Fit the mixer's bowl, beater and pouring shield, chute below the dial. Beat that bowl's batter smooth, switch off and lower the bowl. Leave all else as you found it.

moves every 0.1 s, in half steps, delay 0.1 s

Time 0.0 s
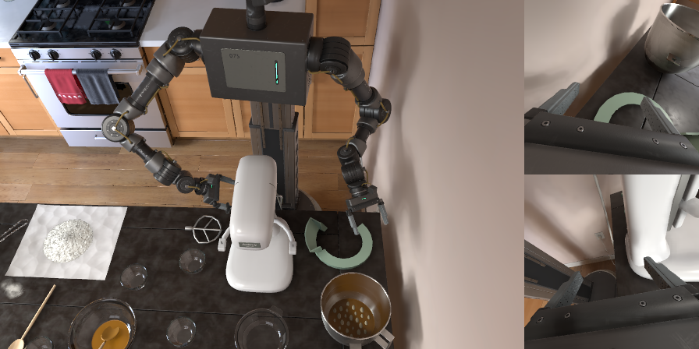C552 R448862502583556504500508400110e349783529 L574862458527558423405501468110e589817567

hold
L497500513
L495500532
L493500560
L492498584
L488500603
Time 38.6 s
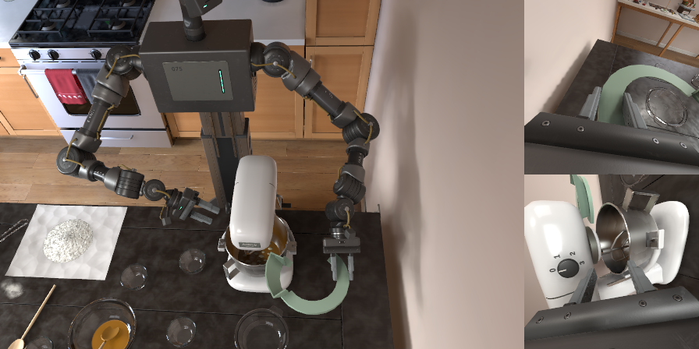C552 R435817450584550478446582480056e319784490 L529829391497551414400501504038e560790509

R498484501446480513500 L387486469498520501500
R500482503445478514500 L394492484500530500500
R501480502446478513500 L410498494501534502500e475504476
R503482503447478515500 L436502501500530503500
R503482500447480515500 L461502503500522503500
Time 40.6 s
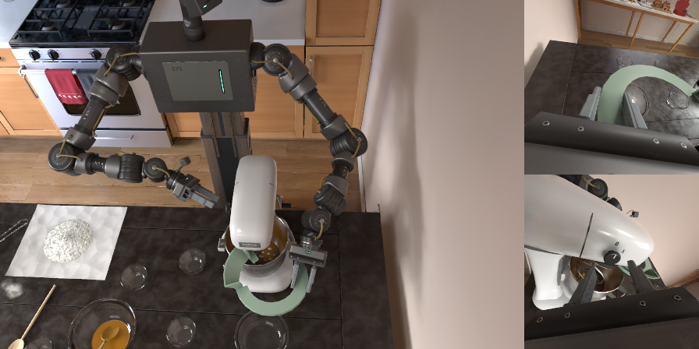C552 R439798452586534461492434425056e316778488 L503828387473550418405500532038e552792500

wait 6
R498500501
hold
hold
R500500500
hold
L492500509
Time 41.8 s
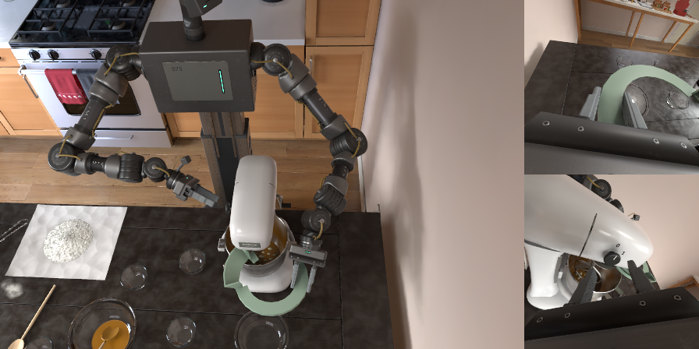C552 R439798452586534461493433426056e316778488 L503828387473550418405500532038e552792500

L481502524500498500500
L469506541501496502500
L459508554500494503500
L458508563500494503500
L464506566500496503500
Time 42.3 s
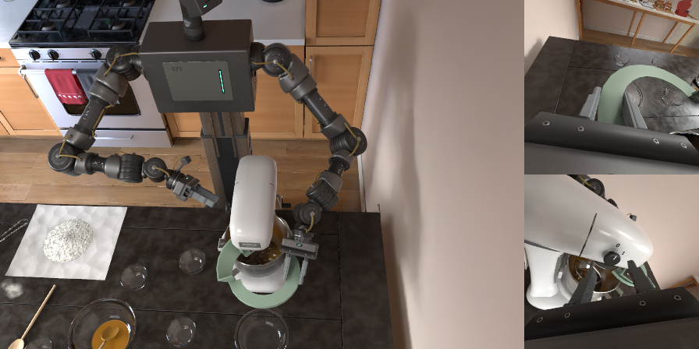C552 R439798452586534461493433426056e316778488 L495829397475550417404499528038e552796506

L478504565500498503500
L489504566500498503500
L499502562
L504502561501500502500
L505502560
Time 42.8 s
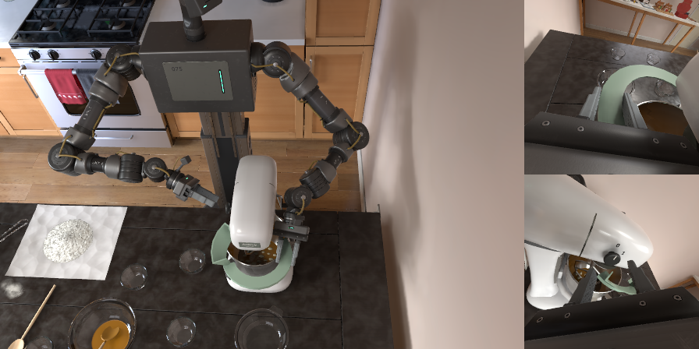C552 R439798452586534461493433426056e316778488 L493830413476550417404498526038e558798516

L505502560501500502500
L504502559500500503500
L503504557501500504500
L501508546501500504500
L500512531501500504500
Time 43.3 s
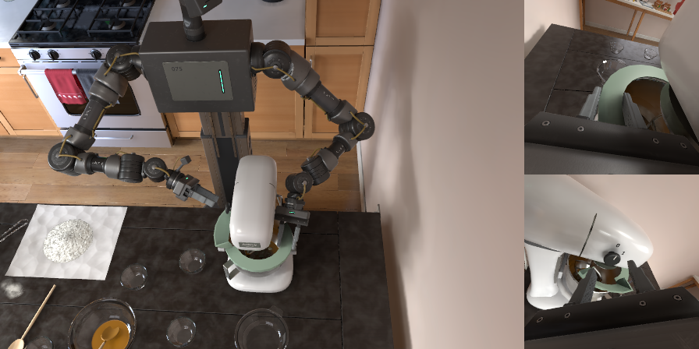C552 R439798452586534461493433426056e316778488 L494831427475551417404495526038e563796526

L494514518501500504500
L489512509
L487510506
L491508505499500496500
L494506502496500493500
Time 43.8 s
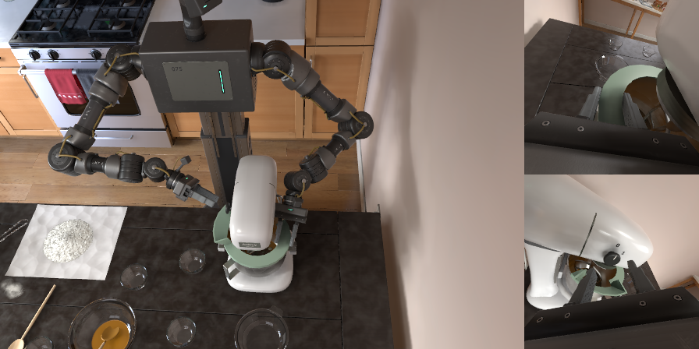C552 R439798452586534461493433426056e316778488 L492834430475551418404495526038e562799529

L496504501496500493500
L500502500498500494500
L500502500
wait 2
L500502500500500500512
hold
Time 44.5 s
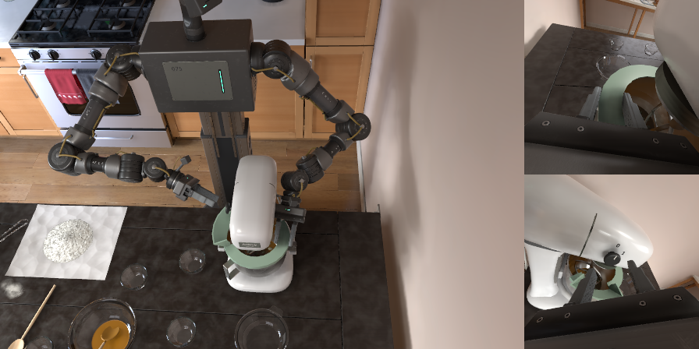C552 R439798452586534461493433426056e316778488 L491835430477550417404500526038e561800529

hold
hold
hold
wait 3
L499496498497500500500
L497490497491500502500
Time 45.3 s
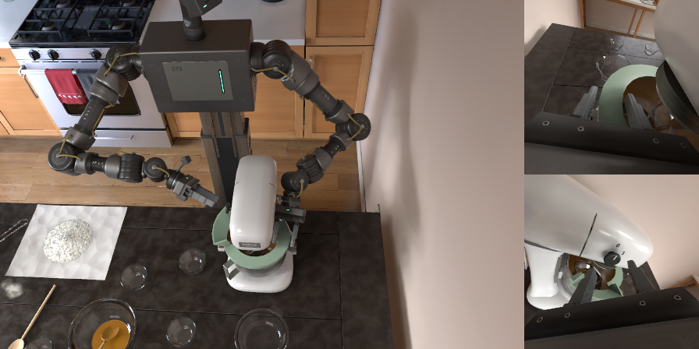C552 R439798452586534461493433426056e316778488 L491835430477550417404500526050e560801529

L497482497485500504500
L500478497481500505500
L514476499483500504500
L535480502490500503500
L552482507497502503495
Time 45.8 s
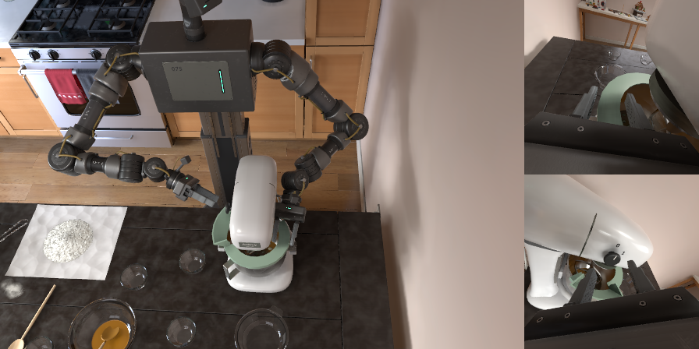C552 R439798452586534461493433426056e316778488 L493830429476539411404500526050e561801534

L557484513499506506500
L545486523502518512490
L525492537505530519500
L507500546509540524500
L500508554514546527500
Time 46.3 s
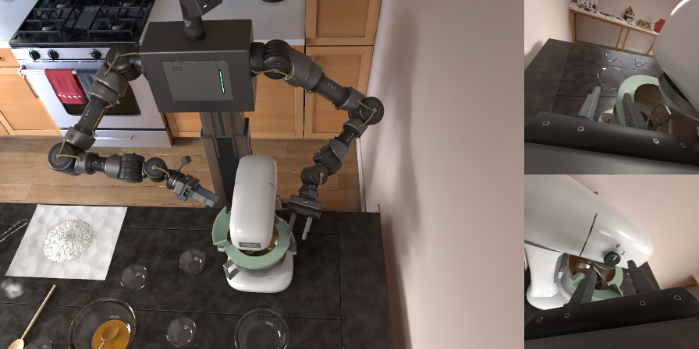C552 R439798452586534461493433426056e316778488 L503827435459537416409490540040e576783537

L500516560517550527500
L501522561518550529500
L501528561518550529500
L501532564520550528500
L502534566520550528500
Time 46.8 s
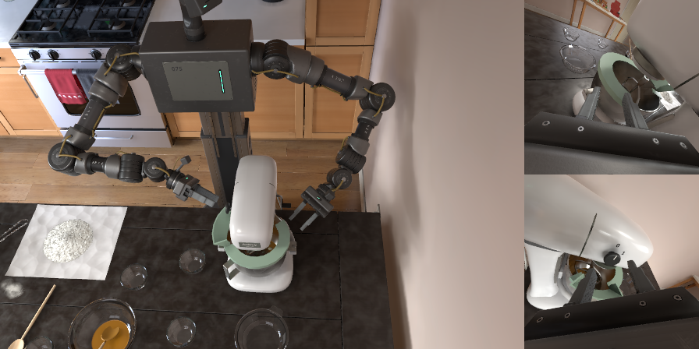C552 R439798452586534461493433426056e316778488 L503832450421532448439463570040e580774536

L502536566520550528500
L503538567521548529500
L503538570523546531500
L502536568521542529500
L501530561520538528500
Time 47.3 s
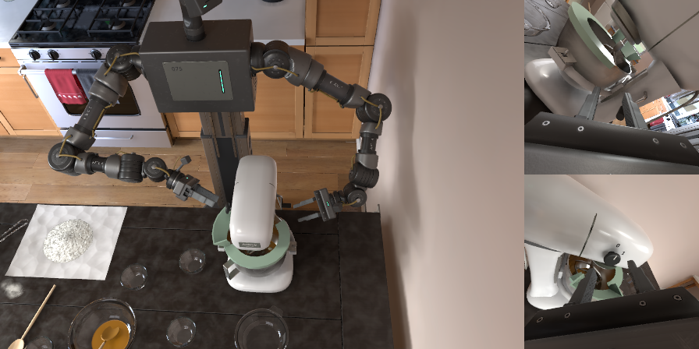C552 R439798452586534461493433426056e316778488 L505842468402515489482438577040e573781524

L502524550516532523500
L501518533510522515500
L499510521506514508500
hold
hold
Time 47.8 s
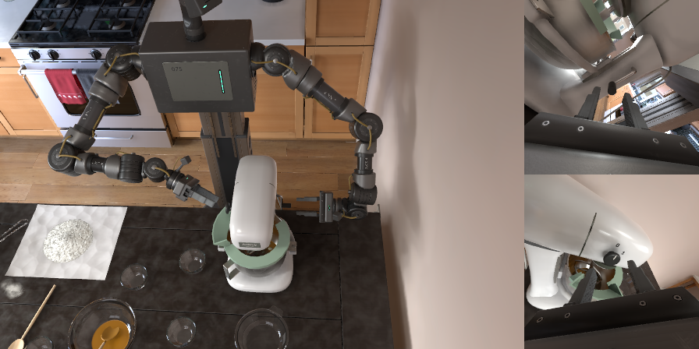C552 R439798452586534461493433426056e316778488 L505846477400500510507429570040e567783512

hold
hold
hold
hold
R515504493 L486502501
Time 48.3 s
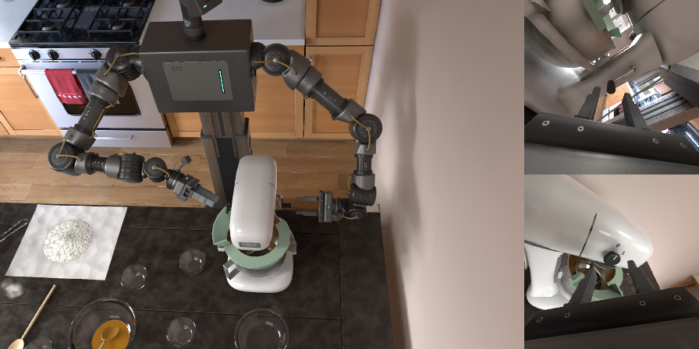C552 R439798452586534461493433426056e316778488 L505846477401500510507429570040e567783511

R528510487499500498500 L471502503
R537514482 L461502503
R537516482 L461500503
R536514484 L463500505
R530512486 L467500504
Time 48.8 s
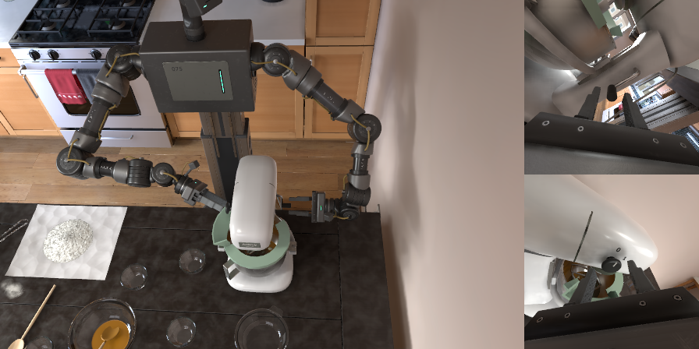C552 R447801448586533461492433426056e325781486 L497847478401500510507429570040e566786514

R519506492 L480500504
hold
hold
R497500500500500500460 L500498500498500501460
R497500500500500500460
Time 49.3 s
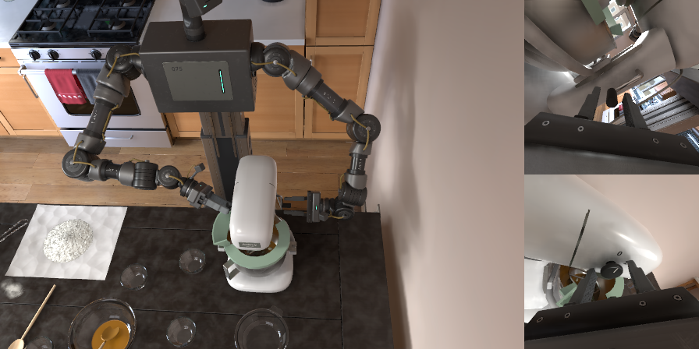C552 R450802447586533461492433426056e327782485 L494846478401500510507430571040e566787515

R498500501500500500460
R500498500500500500460
R501500502500500500490 L500500500
R501500502500500500490
R501500502500500500490
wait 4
L501500504509500498500
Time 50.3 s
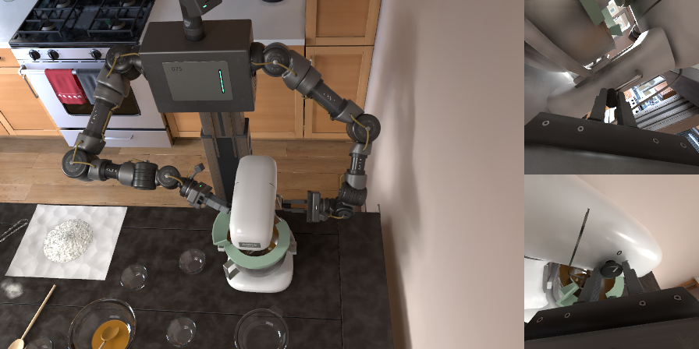C552 R450802447586533461492433426037e327782485 L494846478401500510507430571018e566787515

L500500510517500499500
L501500514527500498500
L502498522534500498500
L501494530543500496500
L502492534549502496500
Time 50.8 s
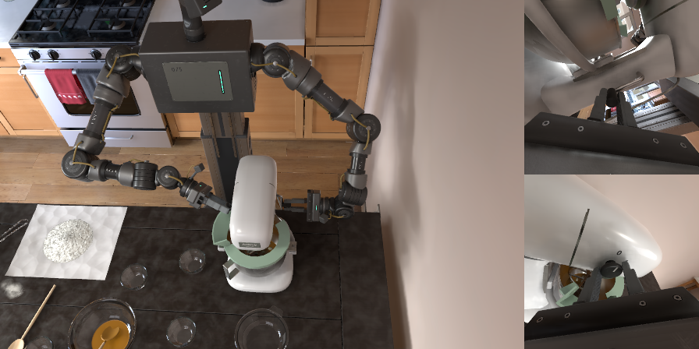C552 R450802447586533461492433426037e327782485 L495846480400500510505415553018e567787517

L504486536555502494500
L503482539560502495500
L503478539563502495500
L504474536563502495500
L503470532563500495500
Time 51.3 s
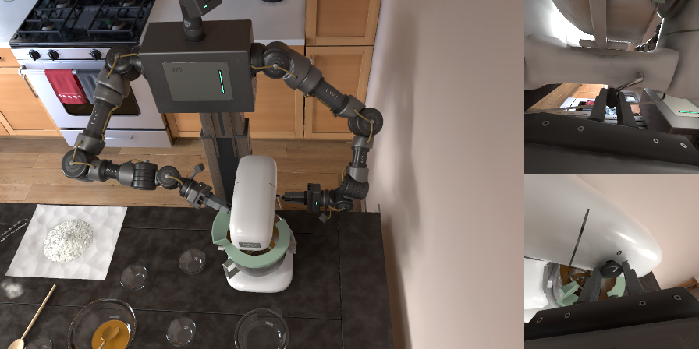C552 R450802447586533461492433426037e327782485 L495843487400500510500400504018e570787525

L502466527561500496500e512500540
L502464524561502496500e511500535
L501462520561502496500e510498531
L501454514561502496500
L502452512561502496500
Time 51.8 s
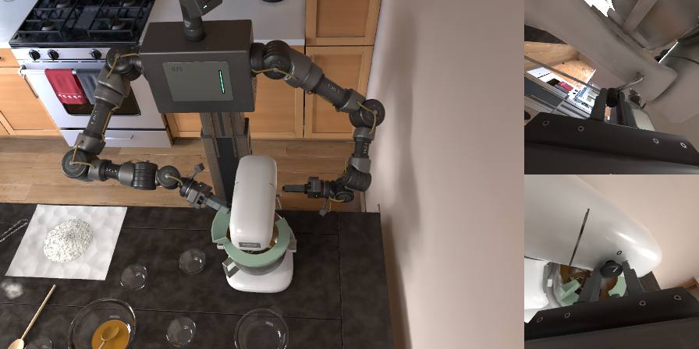C552 R450802447586533461492433426037e327782485 L496837492400501509495413451018e572787534

L499452506561500496500
L500456500561500496500
L499458496561500496500
L498460491561500496500
L498460488561500496500
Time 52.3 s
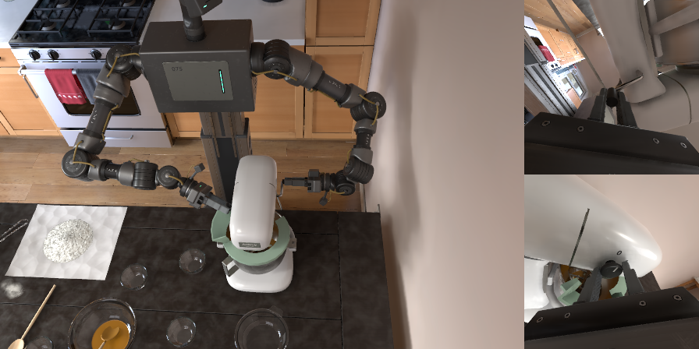C552 R450802447586533461492433426037e327782485 L496828493400501510491452413018e574786539

L497462484559500496500
L498464481561500496500
L497466477560500497500
L497470474559500496500
L497474474554500497500
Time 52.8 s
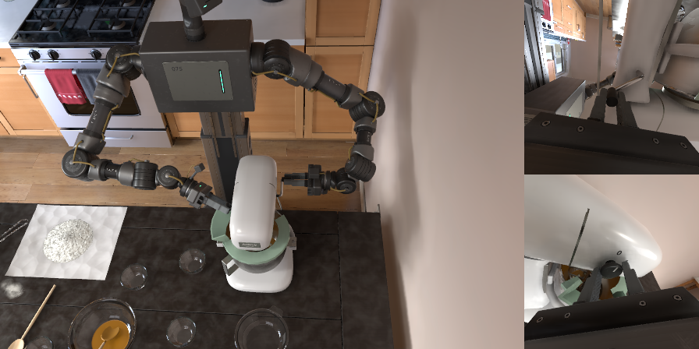C552 R450802447586533461492433426037e327782485 L495821489401501510490503401018e573788539

L497478474546498496500
L497482477537498498500e497502487
L497484477534498498500e499502483
L498486478532498497500e499502486
L496488480527498498500e497504487
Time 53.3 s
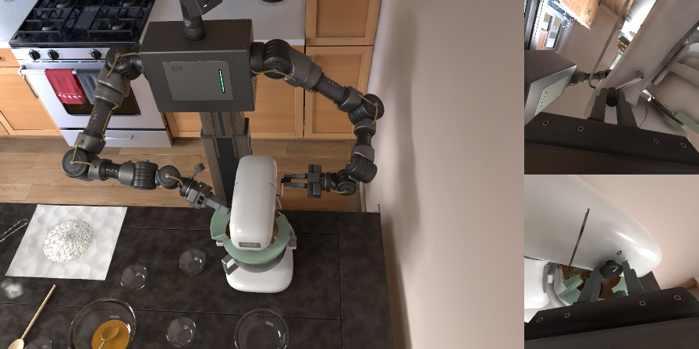C552 R450802447586533461492433426037e327782485 L495818485401501510491538408018e572789537

L498490481520498499500e501498486
hold
L498494491503498500500
hold
hold
R501500502507500499500
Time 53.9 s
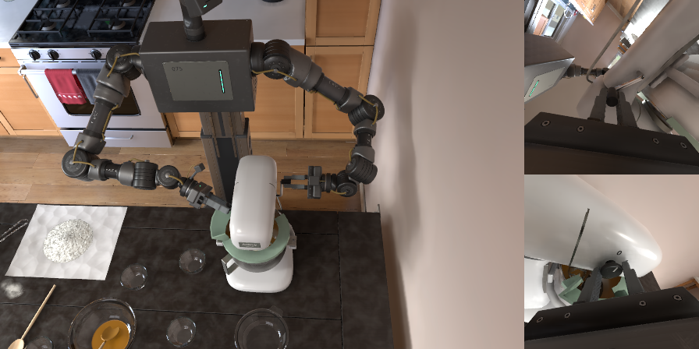C552 R450802447586533461492433426037e327782485 L495817484401501510491547412018e572788536

R501500502516500497500
R501500502529498497500
R501500502540498495500
R500500503552498494500
R500500503560498495500e509464477
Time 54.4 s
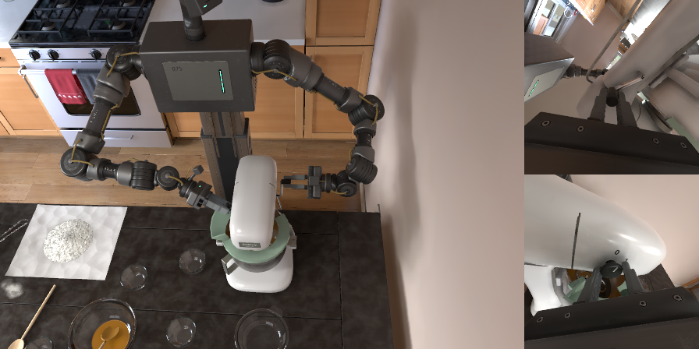C552 R450802447587539469490451413037e328777482 L495817484401501510491547412018e572789536

R500500503565498494500
R500500503567498494500
R500500503569498493500
R500500503569498493500
R500500503568498491500
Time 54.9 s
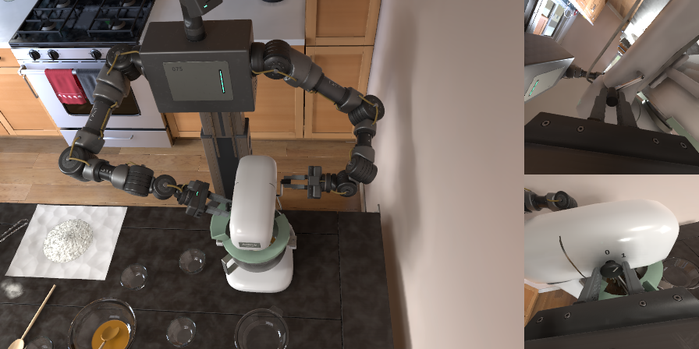C552 R450802448589545497489514402037e331772478 L495817483401501510491547412018e572789536

R500500503566498492500
R500500503566498492500
R501498502566498492500
R501498502568498491500
R501498502568498491500
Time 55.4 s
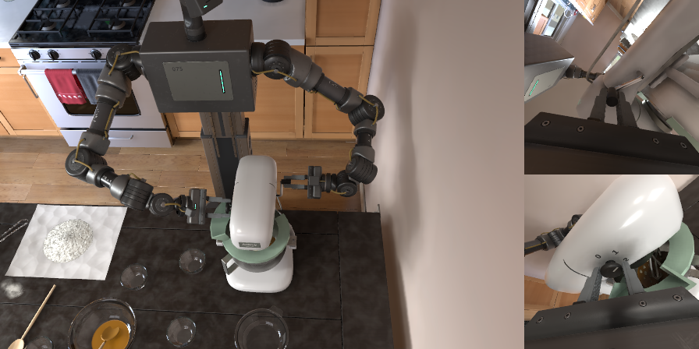C552 R450802448591536519491563423037e338774476 L495817483401501510491547412018e572789536

R501498502565500491500
R501498502563500492500
R501498502556500493500
R501498502546500493500
R500500500532500495500
